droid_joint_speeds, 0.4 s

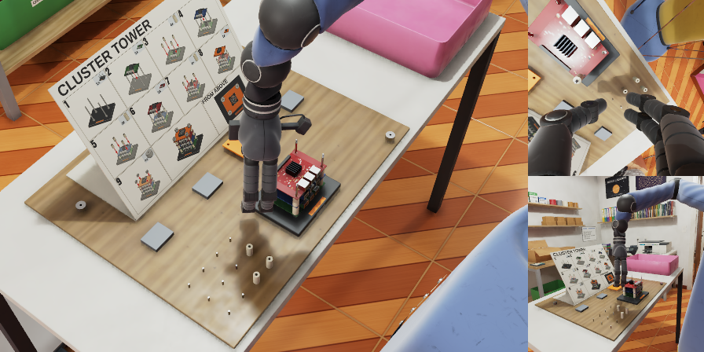R joints 117 22 -105 126 -60 21 45, 525 67 132, -11 18 -98, -88 44 18, 29, tips 0 -27 177, 15 26 178, -15 25 178. Torso joints 554. Camera -79 463 1088, 51 -35 -78, -57 -82 0

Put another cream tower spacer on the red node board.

[-0.17, -0.19, -0.05, 0.04, 0.08, -0.29, 0.32, 0.81, 0.000, 0.000, 0.000, 0.000, 0.000, 0.000, 0.000, 0.000, 0.000, 0.000]
